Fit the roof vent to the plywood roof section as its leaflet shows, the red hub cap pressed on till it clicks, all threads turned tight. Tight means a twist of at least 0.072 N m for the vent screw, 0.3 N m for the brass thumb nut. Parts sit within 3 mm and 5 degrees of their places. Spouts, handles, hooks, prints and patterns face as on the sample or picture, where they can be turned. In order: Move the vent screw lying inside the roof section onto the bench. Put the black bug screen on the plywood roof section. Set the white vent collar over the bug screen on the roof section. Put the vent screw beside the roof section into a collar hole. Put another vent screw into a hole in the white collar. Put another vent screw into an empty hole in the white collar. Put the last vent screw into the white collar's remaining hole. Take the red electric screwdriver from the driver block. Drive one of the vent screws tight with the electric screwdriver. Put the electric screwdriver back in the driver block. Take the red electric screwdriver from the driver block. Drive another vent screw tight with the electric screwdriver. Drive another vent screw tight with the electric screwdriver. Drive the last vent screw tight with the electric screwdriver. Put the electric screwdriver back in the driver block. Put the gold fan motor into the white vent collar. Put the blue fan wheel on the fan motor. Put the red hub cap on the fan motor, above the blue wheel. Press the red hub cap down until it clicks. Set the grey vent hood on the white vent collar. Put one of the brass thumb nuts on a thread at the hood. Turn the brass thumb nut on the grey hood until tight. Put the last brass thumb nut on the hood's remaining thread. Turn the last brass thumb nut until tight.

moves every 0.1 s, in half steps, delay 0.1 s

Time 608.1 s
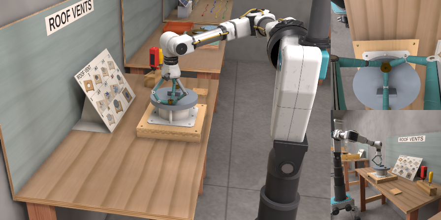C525 R506675633500600500426500567021t500483666i515509666m486508666e596585643

R502494499500506500500t500527481i469482476m531482476
R502492499500518500500t500526482e498490501
R502492499500528500500e500492500
R500492497500534500500m530481477
R500494497500538500500
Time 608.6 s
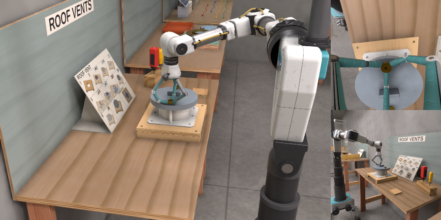C525 R506675633500600500433500574020t500484665i515508665m487510665e596584643

R500494497500538500500
R500492497500540500500
R500492497500540500500
R500492497500540500500i467485477m528479477
R500492497500538500500
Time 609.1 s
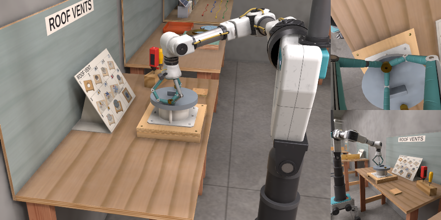C525 R506675633500600500455500589020t500484665i516507665m488510665e596584643

R499492498500538500500
R499494498500538500500
R499494498500540500500t500525483i466486476m527478477
R499492498500540500500
R499492498500540500500
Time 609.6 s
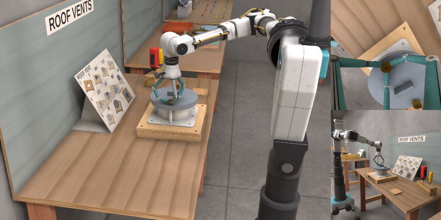C525 R506675633500600500483500599020t500484665i516507665m488510665e596584643

R500492497500540500500
R500492497500536500500
R500492500500528500500i465487476m527477477
R500492500500520500500
R500492500502516499500
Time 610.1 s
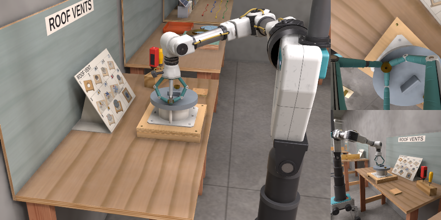C525 R506675633500600500504500600020t500484665i516507665m488510665e596584643

R500494500502516499500
R500494500500516500500m526476476
R500492500500516500500
R500492500500514500500
R500492500500514500500i465488475
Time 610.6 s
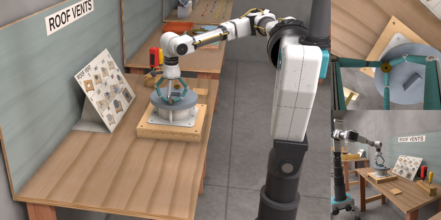C525 R506675633500600500513500599020t500484665i516507665m488510665e596584643

R500492500500514500500
R500492500500514500500
R500492500500516500500i464489475m526475476
R500492500500514500500
hold
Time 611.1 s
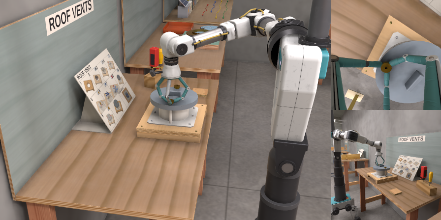C525 R506675633500600500522500598020t500484665i516507665m488510665e596584643

hold
hold
R502496496500500500500
Rt500525484i464489475m526474476
hold
hold
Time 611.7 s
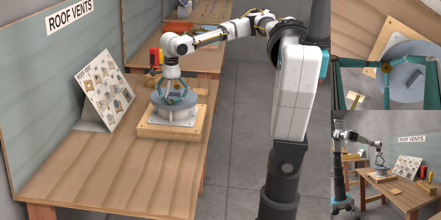C525 R506675633500600500523500597020t500484665i516507665m487510665e596584643

hold
R502496499500496500500t500523486i468486478m526479478
R502496499500492500500t500511494i483495492m512488492
R500496497500488500500t500499500i499500501m501499501
R500496497500486500500i500500501m500500501
Rt500499500i500501500m499500500
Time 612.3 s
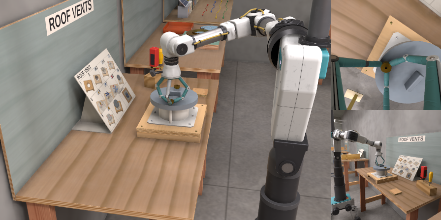C525 R506675633500600500518500598022t500483665i516508666m487510666e596584643

Rt500499499i500501499m499500499
Rt500497499i502502499m498501499
Rt500494501i504503500m494502500
Rt500495502i504503501m493502501
R503498498t500498502i502502501m496501501
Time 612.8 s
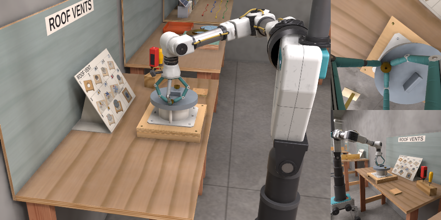C525 R506675633500600500514500599033t500477666i520511666m481512667e596584643

hold
hold
R503498498
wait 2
R503476498t500494501i505503501m495502501
R505454496t500489515i510506515m490505515
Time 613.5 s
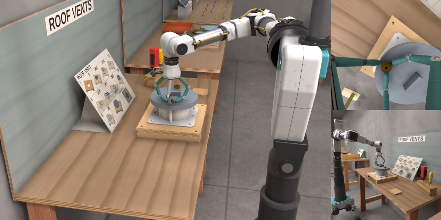C525 R506675633500600500514500599038t500474667i522513667m478513668e596584643

R512428493t500488527i509505526m491505526
R523414491t500495522i503502521m497502521
R536404488t500494513i504503514m496503514
R543398488m497502506
R549398486m497502503
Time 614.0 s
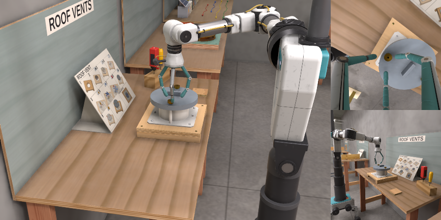C525 R511659632500600500514500599069t500459697i535521697m465520697e602580644

R548402487
R540420487
R530438490
R520462493
hold
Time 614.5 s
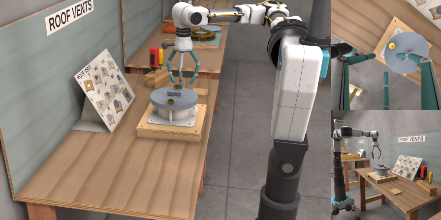C525 R518644630500600500514500599070t500458697i536521697m464521697e609576643

hold
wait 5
R499496496
hold
hold
hold
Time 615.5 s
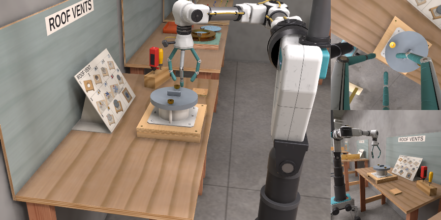C525 R519643630500600500514500599070t500458697i536521697m464521697e609576643

hold
hold
hold
hold
hold
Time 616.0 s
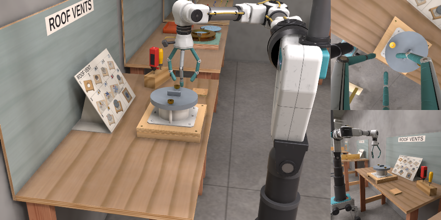C525 R518643630500600500514500599070t500458697i536521697m464521697e609576643

hold
hold
hold
hold
hold
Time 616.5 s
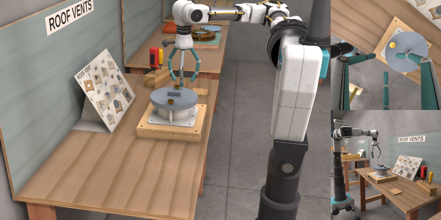C525 R518643630500600500514500599070t500458697i536521697m464521697e609576643

done
